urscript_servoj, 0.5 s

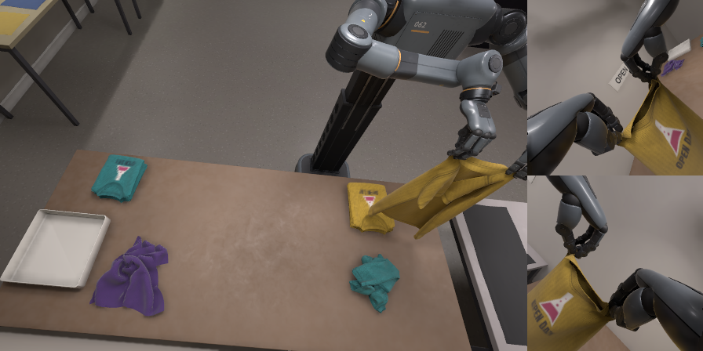R joints 86 48 -81 130 34 -93 94, 526 19 556, 33 -11 -94, 94 11 32, 0, tips 16 47 120, 24 53 123, 6 58 125, -13 51 121. L joints 24 52 -11 129 59 -67 3, 570 160 557, 33 -13 -94, -66 68 -32, 0, tips 17 -44 122, 24 -57 125, 6 -56 125, -13 -49 121. Torso joints 931. Base. Camera 955 -547 1085, -49 4 -87, -6 100 7
servoj([1.5034, 0.8356, -1.4170, 2.2643, 0.5999, -1.6283, 1.6468]) # right
rq_move(255) # right
set_thumb([0.016, 0.047, 0.120]) # right
set_index([0.024, 0.053, 0.123]) # right
set_middle([0.006, 0.058, 0.125]) # right
set_ring([-0.013, 0.051, 0.121]) # right
servoj([0.4127, 0.9111, -0.1855, 2.2495, 1.0233, -1.1662, 0.0576]) # left
rq_move(255) # left
set_thumb([0.017, -0.044, 0.122]) # left
set_index([0.024, -0.057, 0.125]) # left
set_middle([0.006, -0.056, 0.125]) # left
set_ring([-0.013, -0.049, 0.121]) # left
set_torso([0.931])
set_base([0.000, 0.000, 0.0000])

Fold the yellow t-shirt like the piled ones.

servoj([1.4527, 0.9740, -1.3827, 2.2901, 0.6152, -1.4483, 1.5186]) # right
set_thumb([0.020, 0.064, 0.112]) # right
set_index([0.023, 0.041, 0.118]) # right
set_middle([0.006, 0.048, 0.121]) # right
servoj([0.4849, 0.8805, -0.2889, 2.2630, 0.8792, -1.2404, 0.2435]) # left
set_thumb([0.021, -0.066, 0.111]) # left
set_index([0.022, -0.039, 0.117]) # left
set_middle([0.006, -0.047, 0.120]) # left
set_base([0.000, 0.000, 0.0001])
